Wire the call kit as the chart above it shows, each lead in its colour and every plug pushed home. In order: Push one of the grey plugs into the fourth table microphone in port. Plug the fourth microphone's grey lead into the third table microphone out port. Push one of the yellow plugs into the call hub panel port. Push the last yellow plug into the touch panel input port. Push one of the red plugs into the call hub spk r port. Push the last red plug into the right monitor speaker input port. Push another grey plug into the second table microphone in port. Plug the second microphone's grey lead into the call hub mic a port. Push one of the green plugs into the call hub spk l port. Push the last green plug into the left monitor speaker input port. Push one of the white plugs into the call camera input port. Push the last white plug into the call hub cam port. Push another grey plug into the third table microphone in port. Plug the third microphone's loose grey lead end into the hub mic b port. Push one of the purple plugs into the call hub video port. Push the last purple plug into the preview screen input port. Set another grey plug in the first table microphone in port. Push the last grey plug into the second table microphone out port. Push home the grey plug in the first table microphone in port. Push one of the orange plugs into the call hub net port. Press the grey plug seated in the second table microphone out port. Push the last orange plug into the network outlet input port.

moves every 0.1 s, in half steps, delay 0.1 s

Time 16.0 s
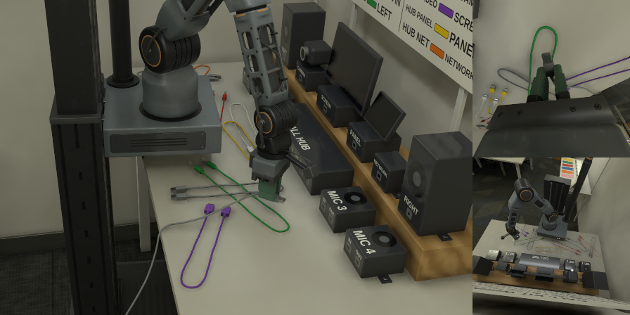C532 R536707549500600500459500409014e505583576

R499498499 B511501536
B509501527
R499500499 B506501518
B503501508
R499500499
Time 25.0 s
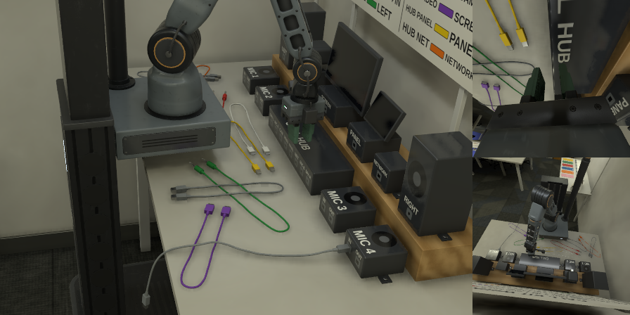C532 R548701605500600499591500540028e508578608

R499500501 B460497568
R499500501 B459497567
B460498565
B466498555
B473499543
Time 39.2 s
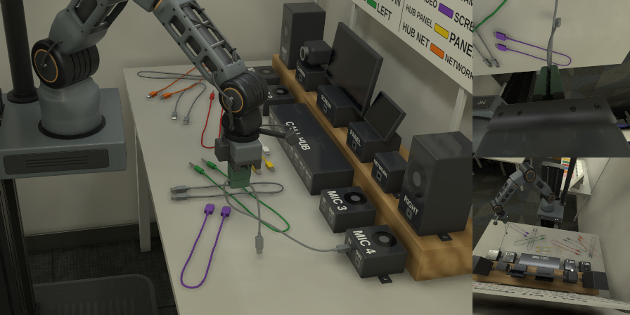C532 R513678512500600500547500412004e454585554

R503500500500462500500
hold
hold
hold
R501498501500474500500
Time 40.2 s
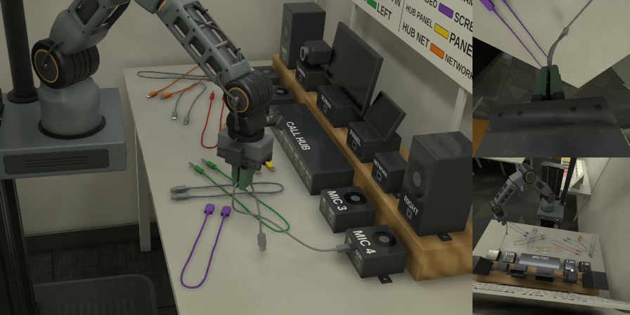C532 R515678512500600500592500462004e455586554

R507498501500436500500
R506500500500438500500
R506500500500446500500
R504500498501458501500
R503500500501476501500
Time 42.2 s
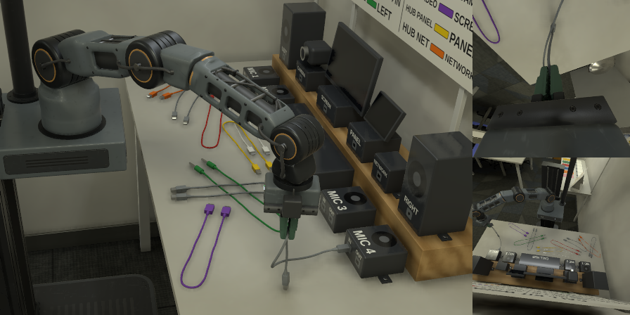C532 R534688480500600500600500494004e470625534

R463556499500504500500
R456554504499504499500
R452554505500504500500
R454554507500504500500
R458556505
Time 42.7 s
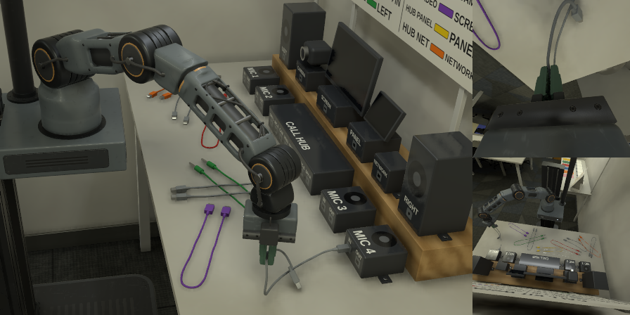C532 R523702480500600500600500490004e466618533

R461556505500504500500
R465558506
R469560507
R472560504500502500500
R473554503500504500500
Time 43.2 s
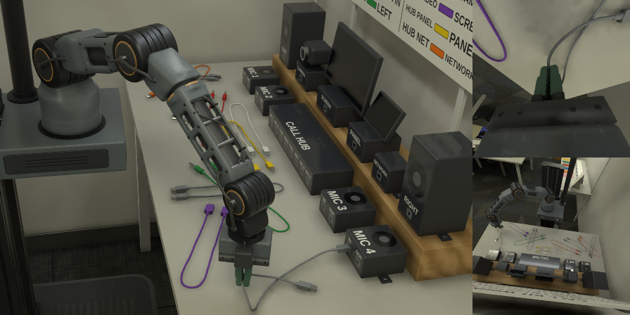C532 R515716481500600500599500488004e465620530

R478546504
R486528504
hold
hold
hold
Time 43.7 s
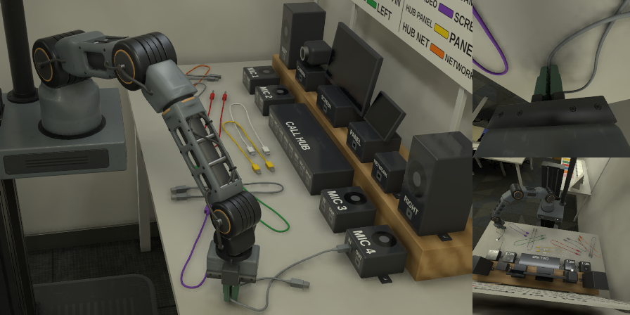C532 R511724482500600500599500486004e465622529

R500498500500500500516
hold
R500500500
hold
hold
hold
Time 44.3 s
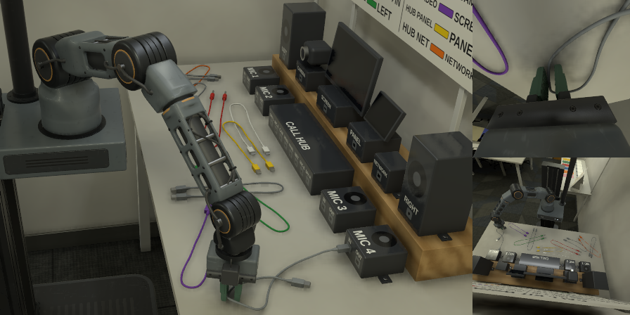C532 R511724482501600500599500486020e465622529

hold
hold
R500488500
R500470500499500501500
R503450500499502501500
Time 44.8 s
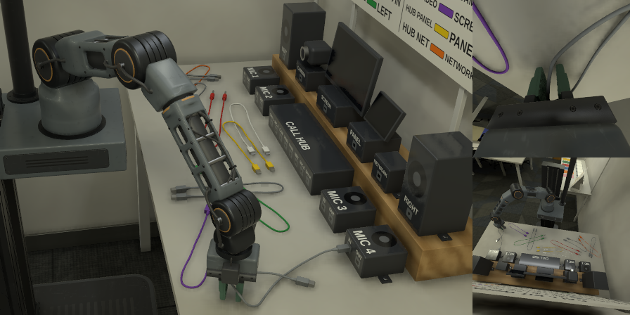C532 R511720482500600500599500486020e464620530

R506438503500506500500
R514446505500520500507
R527468509500540500500
R543488515500560500500
R556494518500578500500
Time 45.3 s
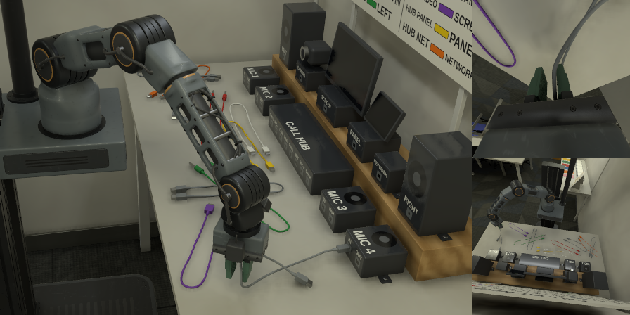C532 R517711483500600500592500460027e465616533

R563494519500588500500
R565494521500594500500
R565494521499594499500
R563494522499592499500
R562496521499590499500
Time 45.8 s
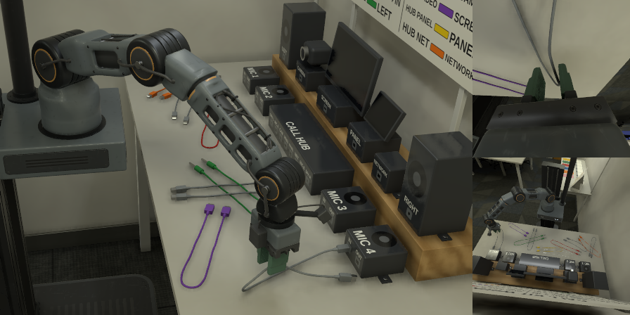C532 R533709489500600499534499406027e472625536

R559496518500586500500
R549496515500570500500
R536498511500552497500
R520498507500532497500
hold
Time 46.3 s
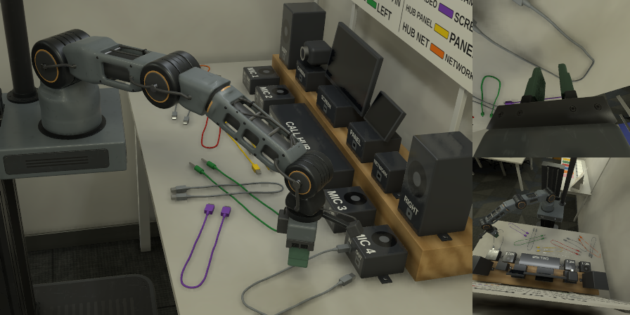C532 R544708493500600500478500402027e477636539

R501500501500502500500
hold
hold
R496500496500486500500
R490500493500468500500
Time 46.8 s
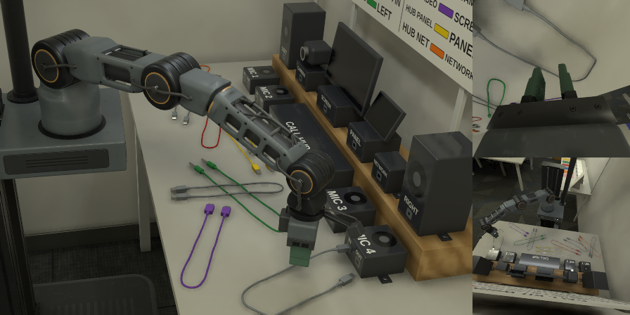C532 R544708493500600500481500402027e477636539

R481500491501446501500
R477502490501430501500
R475502489500424500500
R475502489500426500500
R481500491500440500500
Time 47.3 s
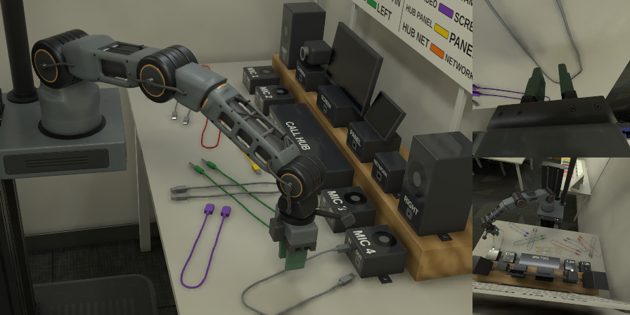C532 R539709490500600500538500408027e474630537

R487502494501458501500
R494500497500478500500
hold
hold
hold
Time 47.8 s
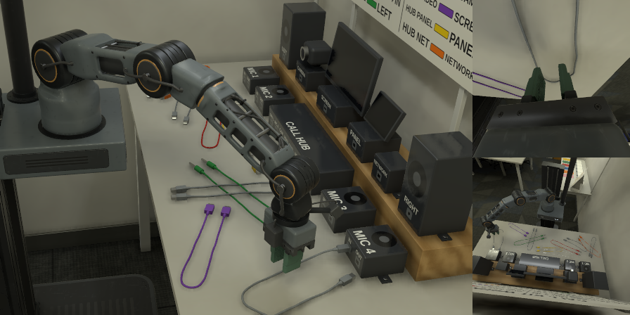C532 R537709489500600500556500417027e474629537

B501500500
B509500500
B523500500
B539500500
B550500501
B555500501
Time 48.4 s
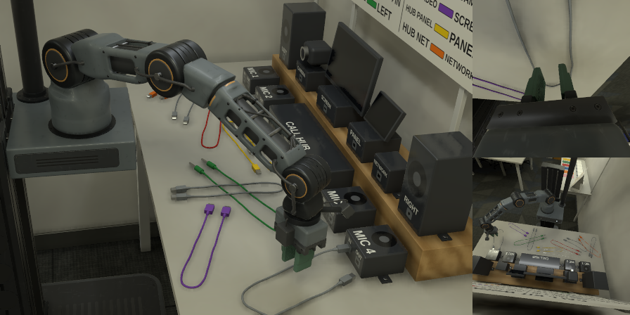C532 R548709491500600500555500417027e488629539

B553500501
B544500501
B530500501
R496498499500500500500
hold
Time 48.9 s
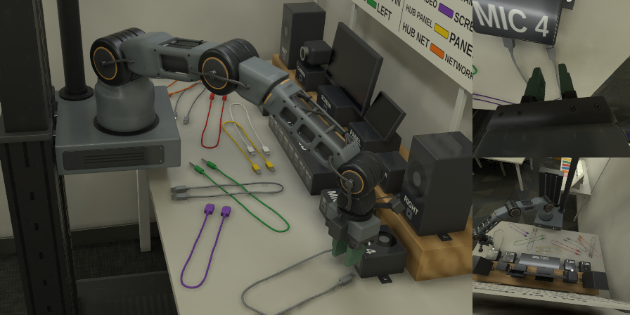C532 R570709496500600500556500417027e507629544

hold
hold
hold
hold
R494518495500496500500 B500500500
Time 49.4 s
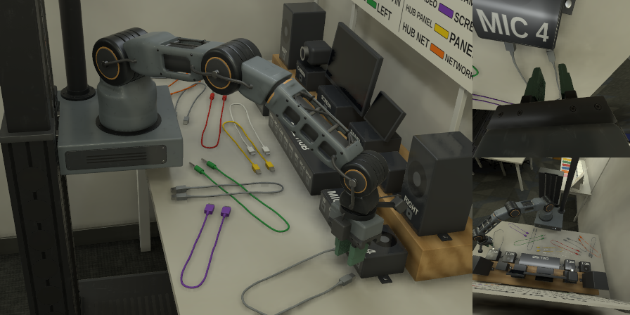C532 R569709496500600500556500417027e506629544

R492538490500492500500
R489556488501490499500
R492562490501490499500
R494554495
R499540499
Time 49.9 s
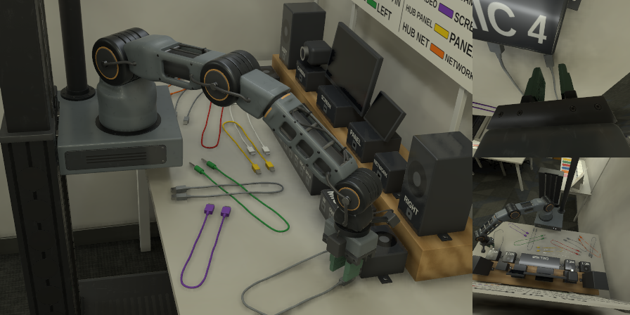C532 R568721494500600501561500421027e506638541

R500520500
hold
hold
R500500500500500500473
hold
hold
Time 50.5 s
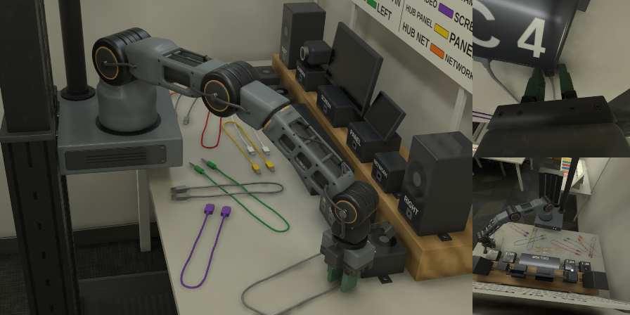C532 R568725494501600501562500421026e507641541

hold
hold
hold
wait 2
R499480501
R499460501
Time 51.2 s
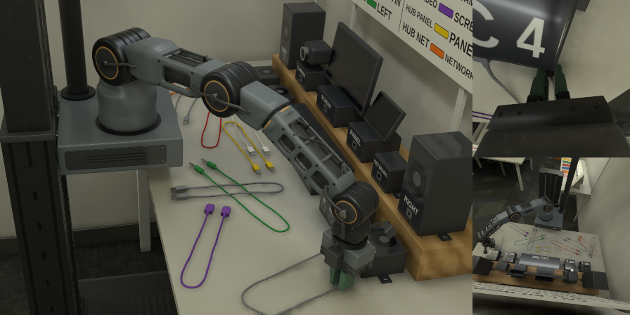C532 R568724494500600501562500421014e506639541

R499438504
R492434512500504500500
R478442534500510500500
R459458557500516500500
R447468579500522500500
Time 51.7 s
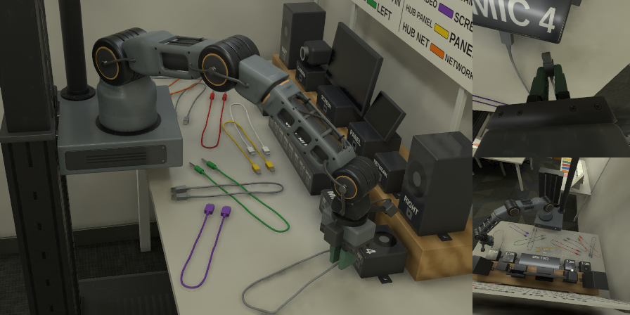C532 R563709500501600500556499417014e504618545

R442476594500528503500
R450496606500530503500
R465516611501528501500
R480534606501526501500
R492540595501524501500
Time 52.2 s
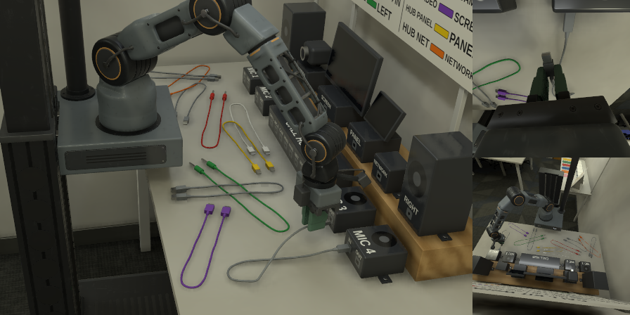C532 R552710527500600500534500406014e500600557

R497536575500520500500
R500524551500514500500
R498512526
hold
hold
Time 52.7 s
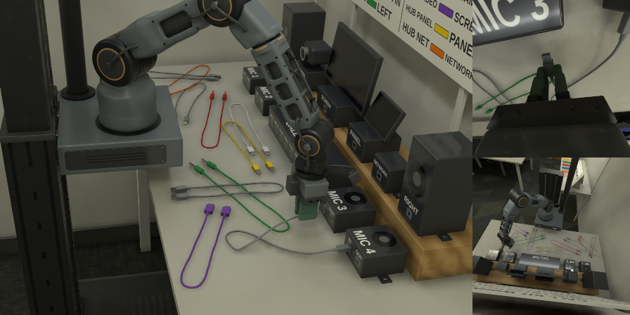C532 R551715539500600500524500403014e503600562

hold
hold
R516516503
R529528507
R533526508
R527510506
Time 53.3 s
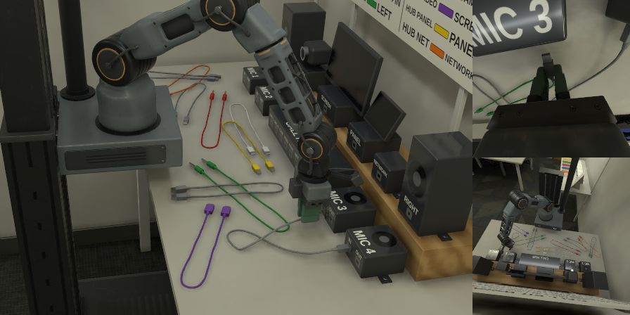C532 R556720540500600500524500403014e507605562

R523502505
R520500505
R511500502
hold
hold
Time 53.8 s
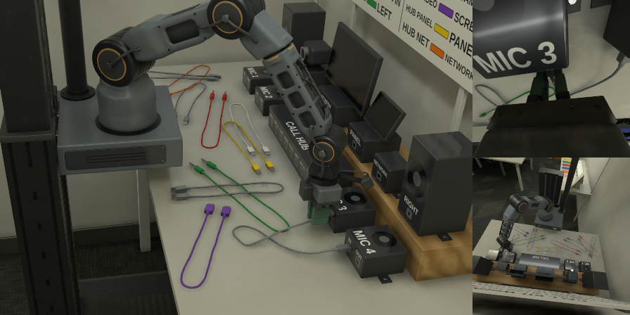C532 R559720540500600500524500403014e508607563

R511502502501500496500
R519502503501500493500
R521502503502500491500
R523502505501500493500
R519498503497500503500
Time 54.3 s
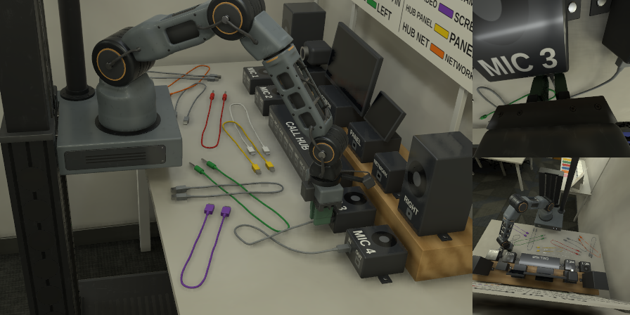C532 R561720541502600501524501403014e508607562

R520496505495500512500
R520496505496500510500
hold
hold
R511500502501498490500
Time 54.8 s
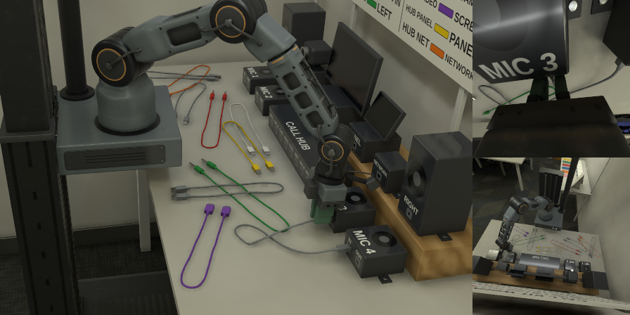C532 R561719541494600499523501403014e510609563

R503502500502498486511
hold
R503500500
R503498500
hold
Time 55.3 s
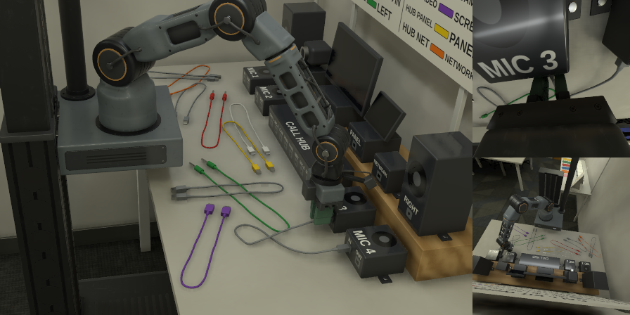C532 R562720541500600500524500403025e509608563

hold
R497496497
R496478499
R493456499500502500500
R482440505500508500500
